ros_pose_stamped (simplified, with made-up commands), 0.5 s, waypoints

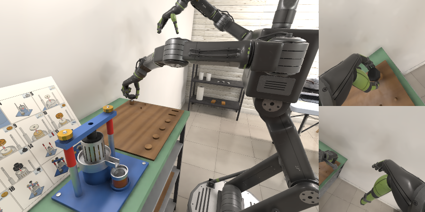R 548 -223 415, 0 0 -100, 100 0 0, 96, tips 15 -12 123, 21 106 124, 4 106 125, -13 107 122, -28 104 102. L 672 9 61, -1 0 -100, -100 1 1, 43, tips 15 -16 124, 24 -74 126, 6 -75 125, -10 -40 66, -21 -39 59. Base. Camera 193 816 416, 32 -85 -41, -93 -37 4
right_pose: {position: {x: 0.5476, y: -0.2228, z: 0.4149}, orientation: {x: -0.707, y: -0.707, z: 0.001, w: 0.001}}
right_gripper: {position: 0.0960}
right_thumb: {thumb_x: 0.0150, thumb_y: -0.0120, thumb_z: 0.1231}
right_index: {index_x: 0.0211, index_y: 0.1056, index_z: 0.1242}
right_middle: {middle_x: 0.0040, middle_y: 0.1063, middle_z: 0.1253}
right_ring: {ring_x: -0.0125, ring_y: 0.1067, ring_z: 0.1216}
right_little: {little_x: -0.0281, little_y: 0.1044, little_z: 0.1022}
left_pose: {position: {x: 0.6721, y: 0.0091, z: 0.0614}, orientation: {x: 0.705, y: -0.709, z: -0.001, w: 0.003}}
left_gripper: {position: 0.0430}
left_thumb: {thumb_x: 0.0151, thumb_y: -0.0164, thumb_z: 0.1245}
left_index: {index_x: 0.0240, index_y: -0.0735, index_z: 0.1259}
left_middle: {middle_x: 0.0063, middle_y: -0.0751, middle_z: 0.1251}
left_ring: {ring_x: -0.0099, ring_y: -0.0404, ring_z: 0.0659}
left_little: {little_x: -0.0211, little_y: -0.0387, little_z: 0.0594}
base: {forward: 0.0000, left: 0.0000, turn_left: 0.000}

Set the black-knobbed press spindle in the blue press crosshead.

right_pose: {position: {x: 0.5476, y: -0.2226, z: 0.4149}, orientation: {x: -0.707, y: -0.707, z: 0.001, w: 0.001}}
left_pose: {position: {x: 0.6718, y: 0.0091, z: 0.0611}, orientation: {x: 0.705, y: -0.709, z: -0.002, w: 0.004}}
left_gripper: {position: 0.0240}
left_thumb: {thumb_x: 0.0172, thumb_y: -0.0463, thumb_z: 0.1174}
left_index: {index_x: 0.0219, index_y: -0.0589, index_z: 0.1227}
left_middle: {middle_x: 0.0063, middle_y: -0.0608, middle_z: 0.1211}
left_ring: {ring_x: -0.0099, ring_y: -0.0405, ring_z: 0.0612}
left_little: {little_x: -0.0201, little_y: -0.0393, little_z: 0.0547}
base: {forward: 0.0000, left: -0.0001, turn_left: 0.000}
